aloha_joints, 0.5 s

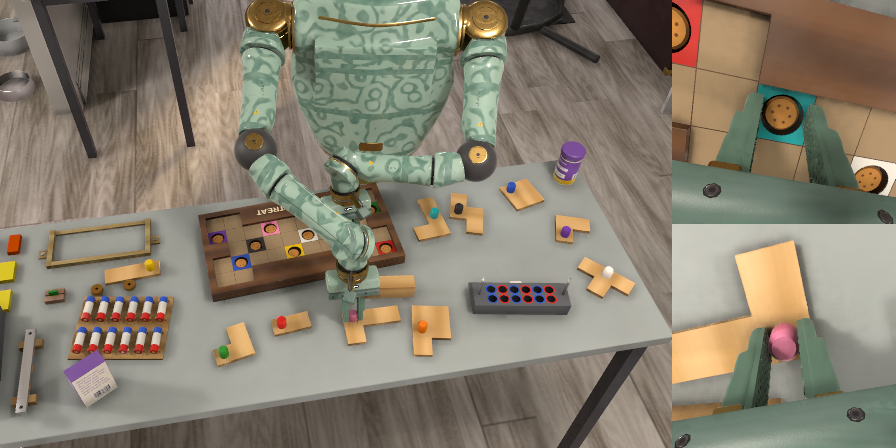R joints 73 8 -91 60 -138 80 25, 565 -41 892, 20 3 -98, 16 -99 0, 21. L joints 65 2 -95 96 86 -111 -32, 355 -56 905, 19 5 -98, 26 -96 0, 31. Torso joints 408. Base. Camera 1413 -74 2195, -65 -1 -76, -2 100 1
[1.141, 0.031, -1.660, 1.668, 1.508, -1.945, -0.567, 0.28, 1.271, 0.138, -1.595, 1.043, -2.416, 1.400, 0.434, 0.19, 0.408, 0.000, 0.000, 0.000]

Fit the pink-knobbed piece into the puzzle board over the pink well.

[1.233, 0.163, -1.633, 1.834, 1.646, -2.004, -0.505, 0.34, 1.381, 0.311, -1.602, 1.408, -2.469, 1.610, 0.709, 0.17, 0.408, 0.000, 0.000, 0.000]
